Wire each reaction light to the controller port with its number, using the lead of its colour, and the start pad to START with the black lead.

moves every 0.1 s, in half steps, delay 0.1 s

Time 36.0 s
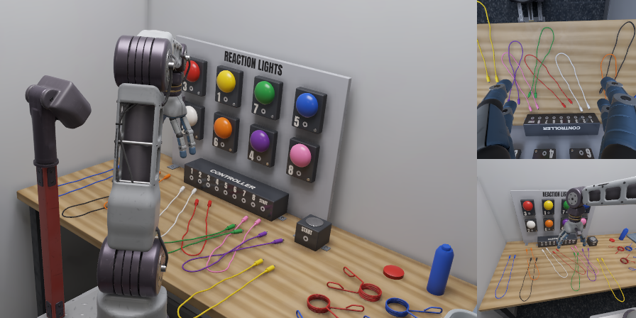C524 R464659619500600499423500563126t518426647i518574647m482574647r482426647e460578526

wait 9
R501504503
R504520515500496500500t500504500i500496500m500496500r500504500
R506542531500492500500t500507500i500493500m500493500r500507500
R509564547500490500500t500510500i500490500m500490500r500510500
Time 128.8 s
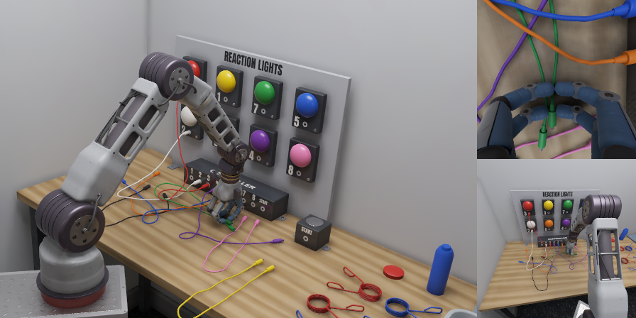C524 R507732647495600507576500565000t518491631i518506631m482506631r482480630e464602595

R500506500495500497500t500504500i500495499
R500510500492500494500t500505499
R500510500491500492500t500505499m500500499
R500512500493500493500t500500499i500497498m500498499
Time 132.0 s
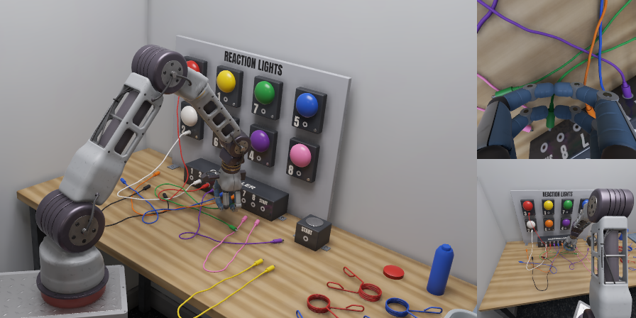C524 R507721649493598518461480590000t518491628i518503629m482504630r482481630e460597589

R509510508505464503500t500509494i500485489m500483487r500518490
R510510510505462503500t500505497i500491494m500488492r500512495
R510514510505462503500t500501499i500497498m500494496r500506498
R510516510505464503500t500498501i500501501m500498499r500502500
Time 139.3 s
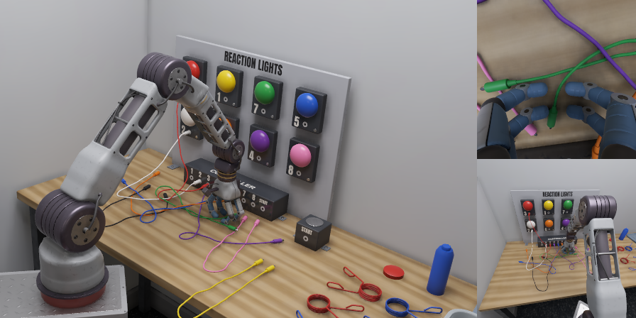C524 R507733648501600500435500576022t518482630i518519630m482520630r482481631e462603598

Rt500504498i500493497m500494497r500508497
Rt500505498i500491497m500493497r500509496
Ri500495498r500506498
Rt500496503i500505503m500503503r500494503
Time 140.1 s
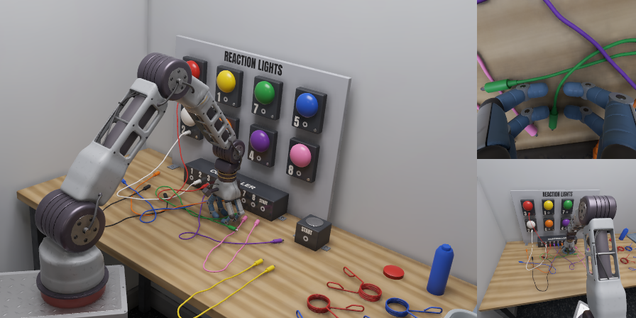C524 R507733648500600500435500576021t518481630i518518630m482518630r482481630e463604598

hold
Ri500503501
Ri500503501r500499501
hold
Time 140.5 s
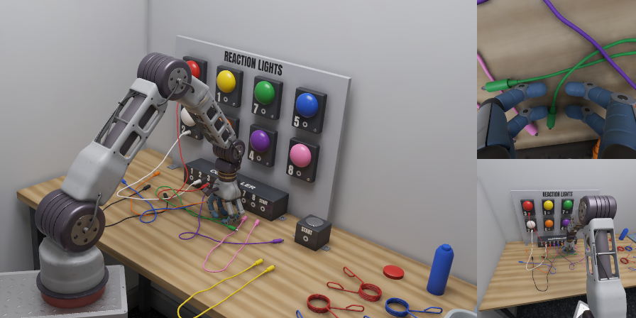C524 R507733648500600500435500576024t518480631i518520631m482520631r482479631e463603598

Rr500500501
R501504498i500501501m500501501
R505502496
R508502496t501499501r500501500
R507504500
Ri500499500
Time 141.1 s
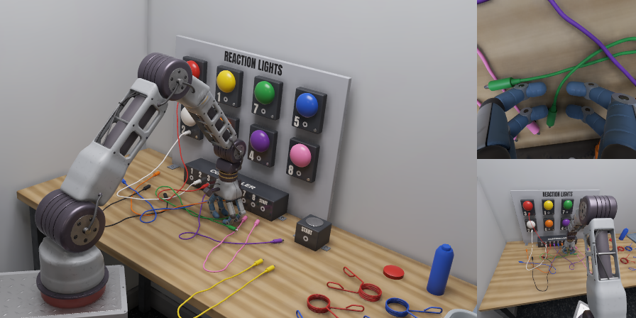C524 R509733647500600500435500576025t519480631i518521631m482521631r482480631e463604598

R502504501m500499500r500501499
hold
Rt500500501i500499500
Rt499500500m500499500
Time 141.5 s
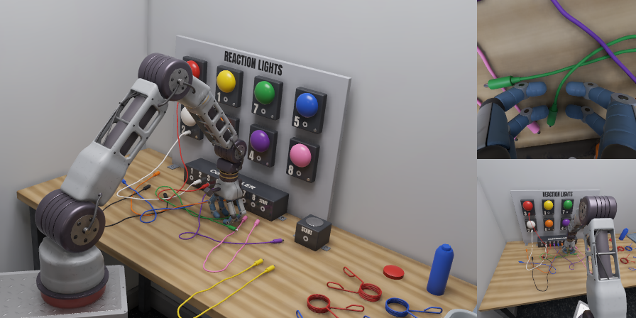C524 R509733647500600500435500576024t519480631i518520631m482520631r482481631e463604598

Ri500499500m500498500
Rt499503500i500496500m500495500r500504500
Rt500505500i500495500m500494500r500505500
Ri500495500m500494500r500505500
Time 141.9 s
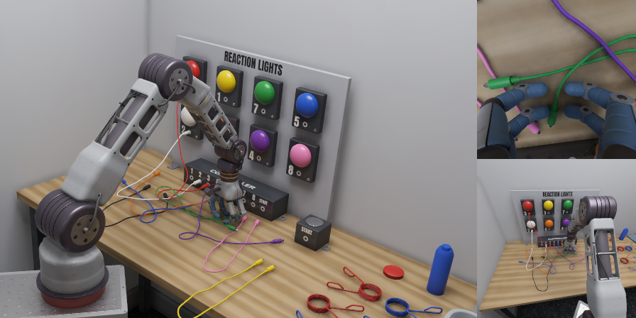C524 R509733647500600500435500576018t518483631i518517631m482516631r482483631e463604598

R500504500t500504500i500495500m500494500r500505500
Rt500503500i500495500m500495500r500505500
Rt500503500i500495500m500499500r500500499
Rt500503500i500495500r500499500
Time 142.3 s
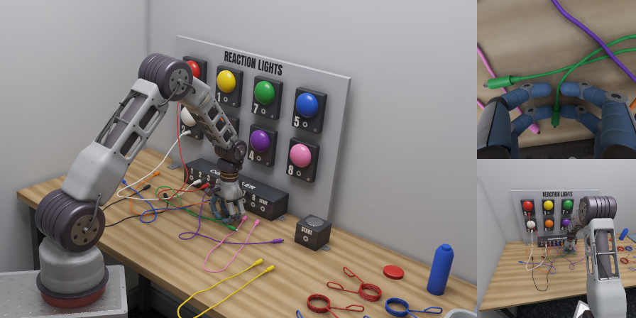C524 R509733648501600500435500576008t518487631i518512631m482512631r482486631e463604598

Rt500504500i500495500
Rt500504500i500495500
Rt500504500i500495500
Rt500504500i500495500
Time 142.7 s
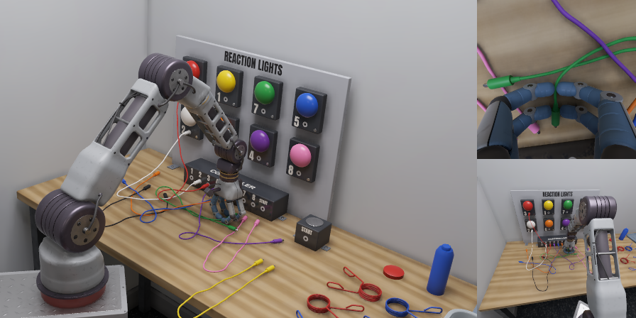C524 R509733648500600500435500576000t518491631i518507631m482512631r482485631e463604598

Rt500504500i500495500
Rt500500499i500498499m500498499r500502499
Rt500509493i500485490m500485491r500516491
Rt500517487i500474479m500474481r500527481
Rt500521483i500469472m500470474r500531475
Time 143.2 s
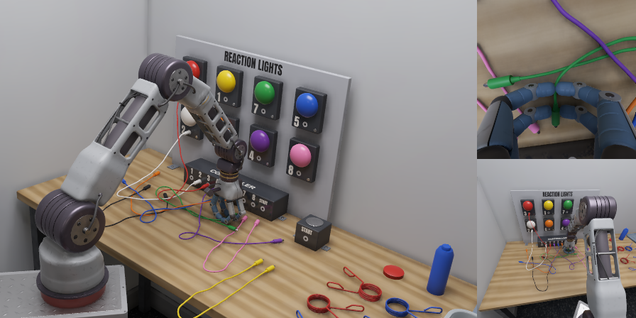C524 R509733648500600500435500576000t518492630i518506630m482510630r482487630e463604598

R501486498505496503500i500470473m500471475
R501466498509492508500m500471476
R502452501514488512500r500530477
R501454506516486516500
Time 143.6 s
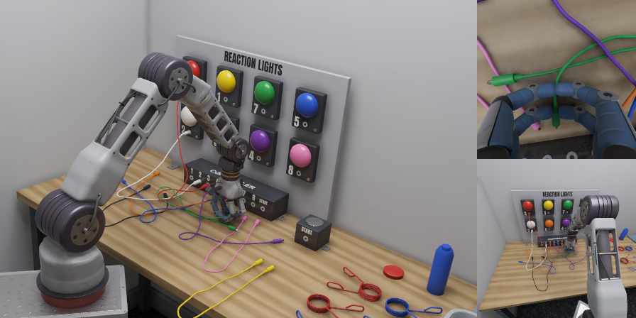C524 R509729647496600504432495573000t518493629i518505630m482509629r482488629e463601594

R502468511517486517500
R505490521515486517500
R509508523511488515500
R511520520511490512500
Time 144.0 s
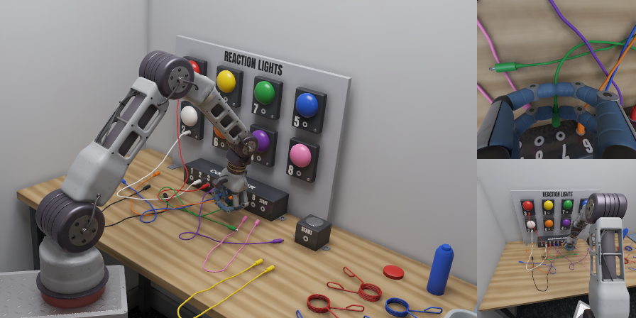C524 R509724651484598514427478564000t518494629i518505629m482509629r482488629e467603593

R509516511507494507500i500471474
R505508503
hold
hold
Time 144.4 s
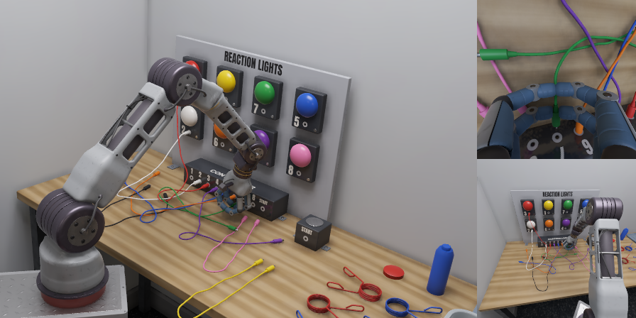C524 R510726653479596517425473561000t518494629i518505629m482509629r482488629e470605594

R506502512
R514504522
R516504523
R514500519
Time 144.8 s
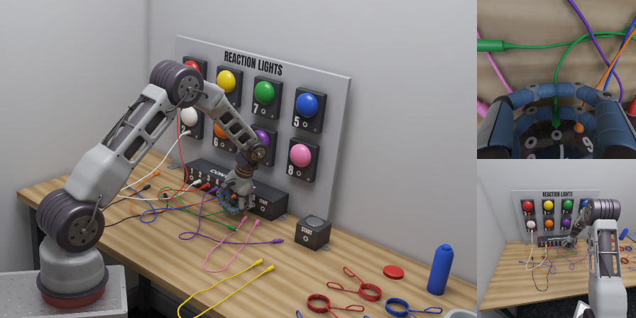C524 R513727656479596517425473561000t518494629i518505629m482509629r482488629e471608596

R511500515
R510500514
R511500512
R513500516
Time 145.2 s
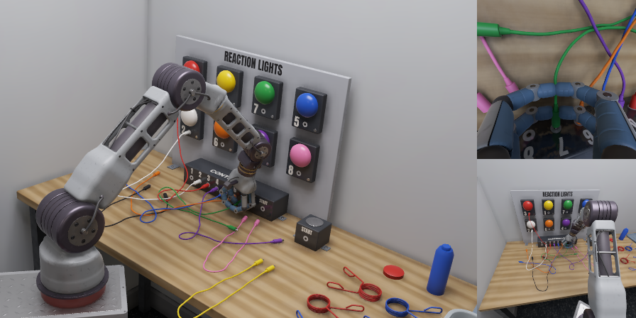C524 R514727659479596517426473561000t518494629i518505629m482509629r482488629e472610597

R515500517
R515500517
R513500516m500471477
R510500514
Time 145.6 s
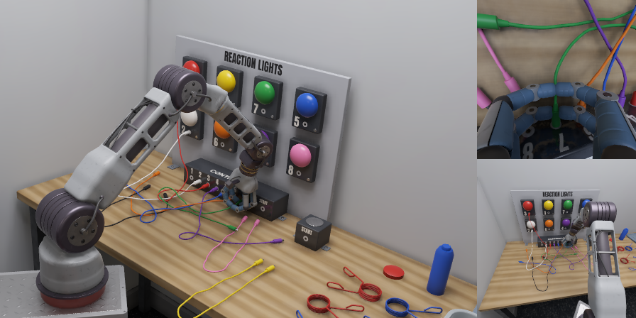C524 R515727660479596517426473561000t518494629i518505629m482509628r482488629e473611598

R503500507
R498500499
R498502499500500500500
R498502499
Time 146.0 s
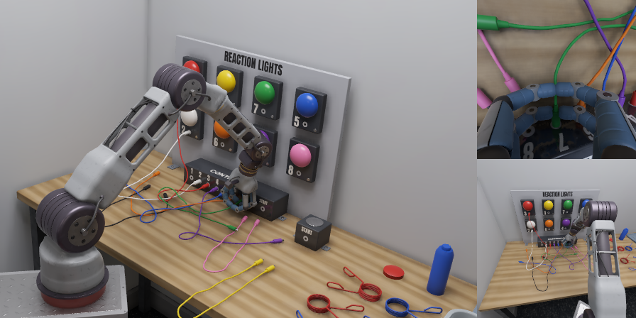C524 R515727660479596518426473561000t518494629i518505629m482509628r482488629e472610597

hold
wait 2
R499502497
hold
hold
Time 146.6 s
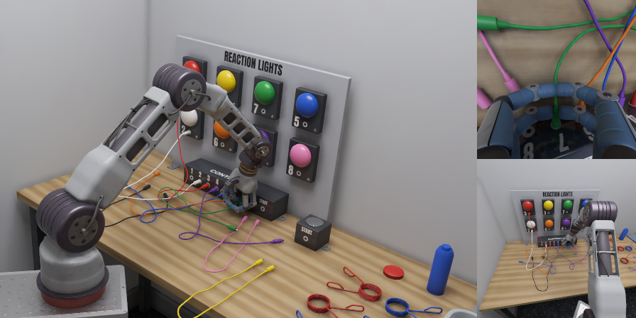C524 R515727659479596518426473561000t518494629i518505629m482509628r482488629e472610597

R501502503
R504502505t500513490i500480483m500478485r500523485
R504502505t500499498i500498496m500495497r500507496
R502500504500502500500t500488502i500513501m500508502r500495501
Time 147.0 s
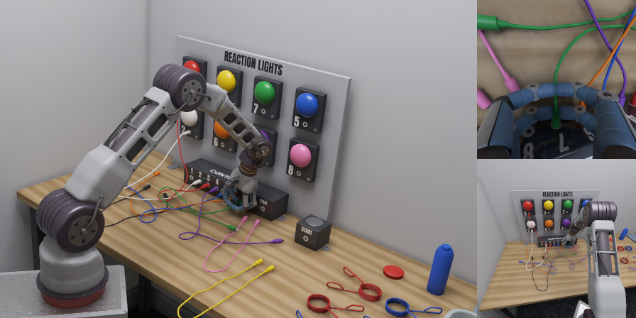C524 R515727660479596518426473561000t518494629i518505629m482509629r482488629e472610597

R499488502498510499500t500486503i500516502m500510502r500493502
R496476499497518498500t501488501i500516502m500510502r500493502
R489468495497528498500t501496500i500507501m500506501
R488466492495534497500t500500499i500501500m500501500r500499500
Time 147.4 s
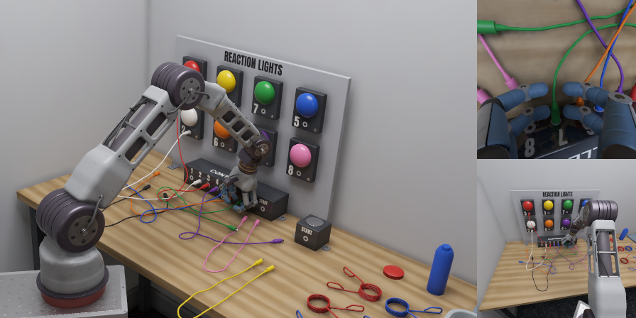C524 R515723660482597518431474568025t518479631i518520631m482519631r482481631e469606596

R486470488495536497500t500502500
R487478486495538497500
R486484485495538497500i500499500
R486488485493538495500
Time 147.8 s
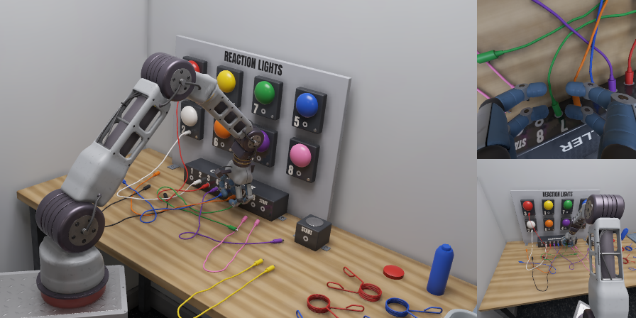C524 R512718657489598519452478585023t519481631i518520631m482519631r482480631e463600592

R489492485492538497500
R489496485494538498500
R489498485494536498500
R489496485494536498500
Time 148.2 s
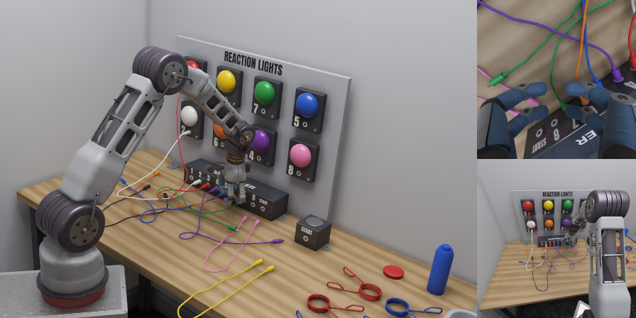C524 R510717654496599516477484596022t519481631i518519631m482519631r482481631e459597590

R489500485493538500500
R488502482493538500500
R488504482493538500500
R488504482494538501500
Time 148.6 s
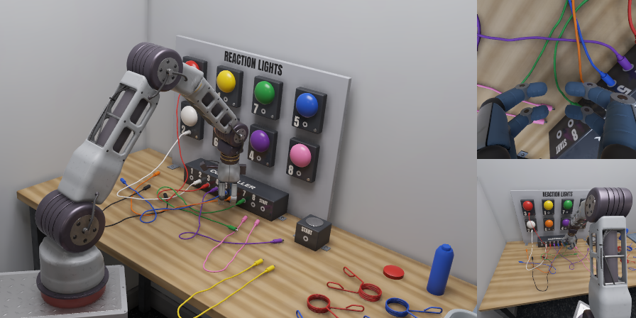C524 R508717651500599512500488599022t519481631i518519631m482519631r482481631e457595589

R487510484493538503500
R487514484493536503500
R485518483493536503500
R486522481493538503500
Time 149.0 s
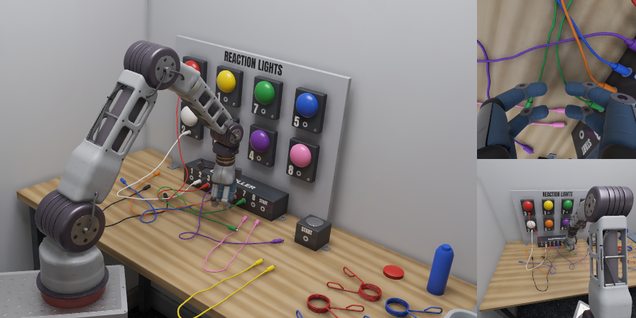C524 R505719646502600506530493595022t519481631i518519631m482519631r482481631e455595590

R485526480493538503500
R485530480493536503500
R488526482496528502500
R494520488496520502500
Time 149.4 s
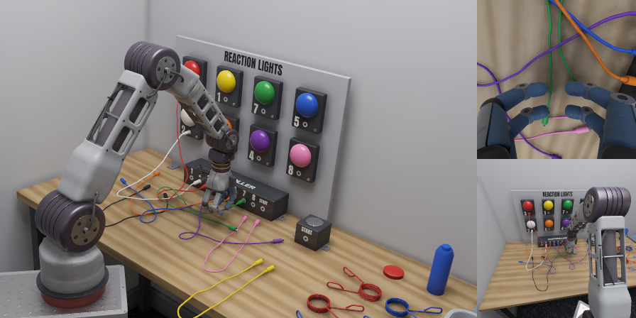C524 R502724642501600502552498586022t519481631i518519631m482519631r482481631e456595591

R496510495499510502500
R498504499
R498500499500500500500
R500500500
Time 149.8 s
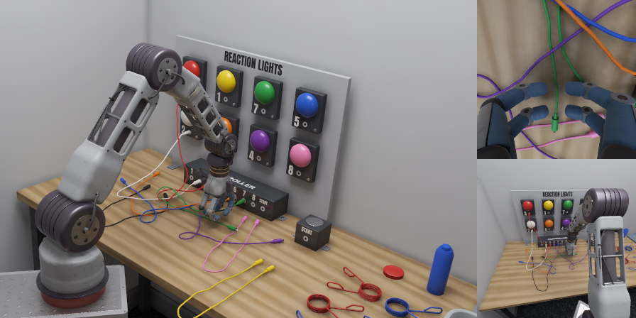C524 R501726641500600500559500580022t519481631i518519631m482519631r482481631e457596591

hold
R501500498
R510502492504504505500
R520506485508508510500
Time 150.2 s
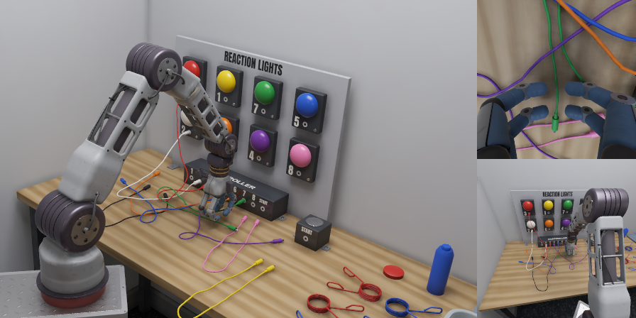C524 R502726640499600501560500580022t519481631i518519631m482519631r482481631e457596591

R529512479511512512500
R530518477513512514500
R521524483508508510500
R511526491504504505500
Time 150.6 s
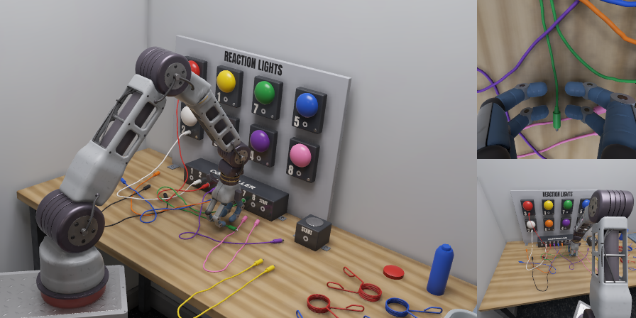C524 R507729637491599508566500575022t519481631i518519631m482519631r482481631e463598588

R504520498
hold
hold
Rt500501500i500498500m500499500r500501500
Rt500505500i500495500m500495500r500505500
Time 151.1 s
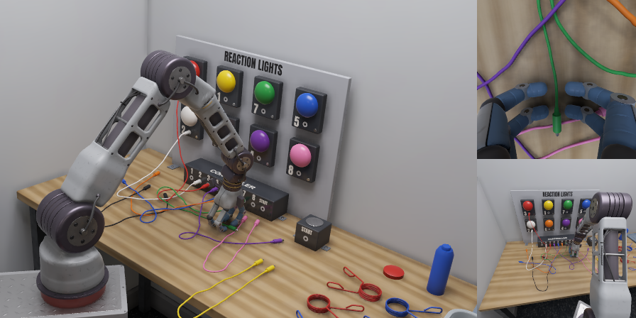C524 R507732636490599509567500574022t519481631i518519631m482519630r482481630e466600589

hold
Ri500495500m500495500r500504500
Rt500503500i500495500m500495500r500504500
Rt500503500i500495500m500495500r500504500
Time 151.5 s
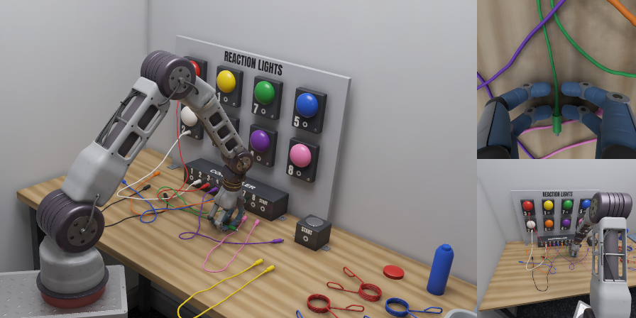C524 R507732636490599509567500574011t519486631i518513631m482513630r482486630e466600589

Rt500504500i500495500m500495501r500504501
Rt500504499i500495500m500495500r500505500
Rt500504500i500495500m500498500r500502500
Rt500504500i500496500m500501500r500499500
